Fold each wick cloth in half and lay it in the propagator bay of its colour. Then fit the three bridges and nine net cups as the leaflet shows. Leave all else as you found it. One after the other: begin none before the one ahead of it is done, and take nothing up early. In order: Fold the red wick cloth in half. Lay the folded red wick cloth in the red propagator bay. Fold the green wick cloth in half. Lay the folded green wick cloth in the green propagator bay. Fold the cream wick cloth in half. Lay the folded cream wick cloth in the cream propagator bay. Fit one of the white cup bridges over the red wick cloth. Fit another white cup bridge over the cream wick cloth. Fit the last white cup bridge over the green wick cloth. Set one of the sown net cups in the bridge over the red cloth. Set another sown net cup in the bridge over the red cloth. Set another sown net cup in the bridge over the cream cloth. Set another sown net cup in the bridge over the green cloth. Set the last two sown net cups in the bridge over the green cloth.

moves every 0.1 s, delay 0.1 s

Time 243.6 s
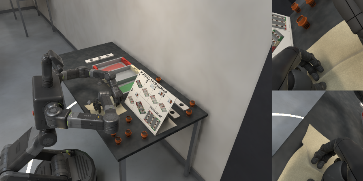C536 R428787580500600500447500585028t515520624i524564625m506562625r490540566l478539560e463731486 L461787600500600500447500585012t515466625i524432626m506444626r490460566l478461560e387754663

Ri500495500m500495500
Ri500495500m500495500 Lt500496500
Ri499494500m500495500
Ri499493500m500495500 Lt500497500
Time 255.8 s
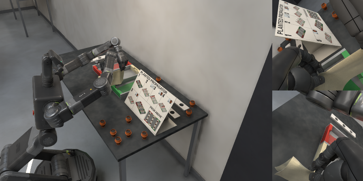C536 R438740636500600500447500585000t515533625i524545624m505547625r490543556l478542551e447706540 L471740655500600500447500585000t517454624i524438625m506445625r490457556l478458551e393725664

R503499510 L503498510
R501498505 L501498505
hold
hold
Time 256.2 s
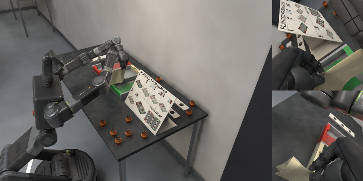C536 R440740640500600500447500585000t515533625i524545624m505547625r490543556l478542551e443707546 L472740659500600500447500585000t517454624i524438625m506445625r490457556l478458551e395722662

hold
hold
hold
hold
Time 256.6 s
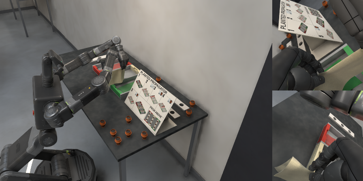C536 R440740640500600500447500585000t515533625i524545624m505547625r490543556l478542551e443707546 L472740659500600500447500585000t517454624i524438625m506445625r490457556l478458551e395722662

R499499497
L499499498
hold
hold
